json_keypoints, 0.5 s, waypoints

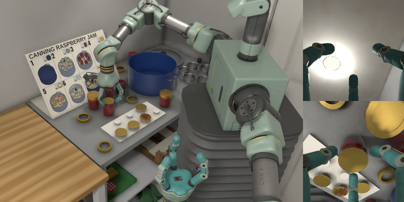R 499 -257 84, -1 0 -100, -53 -85 0, 61, tips 0 -39 147, 33 19 147, -33 19 147. L 301 391 394, 0 0 100, 12 -99 0, 72, tips 0 44 146, 38 -22 147, -38 -22 147. Base. Camera 441 919 926, -9 -81 -58, -100 8 6
{"right": {"points": [500.1, -256.6, 203.9, 520.7, -222.4, 83.7, 477.9, -291.1, 84.1], "thumb": [0.0, -38.7, 146.9], "index": [33.3, 19.2, 146.9], "middle": [-33.2, 19.1, 146.9]}, "left": {"points": [301.0, 390.8, 273.7, 306.5, 345.0, 393.6, 295.1, 436.1, 393.8], "thumb": [0.0, 43.8, 146.3], "index": [37.8, -21.9, 146.7], "middle": [-38.3, -22.2, 146.6]}, "base": [0.0, 0.0, 0.000]}

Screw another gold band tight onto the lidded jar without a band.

{"right": {"points": [500.8, -214.9, 227.0, 513.5, -172.6, 107.2, 487.8, -256.4, 106.9], "thumb": [0.0, -41.6, 146.9], "index": [36.2, 21.2, 146.9], "middle": [-36.3, 21.1, 146.9]}, "left": {"points": [301.2, 390.9, 273.7, 306.8, 344.9, 393.6, 295.3, 436.4, 393.7], "thumb": [0.0, 43.8, 147.1], "index": [37.3, -22.4, 146.7], "middle": [-38.3, -22.4, 146.6]}, "base": [0.0, 0.2, 0.000]}
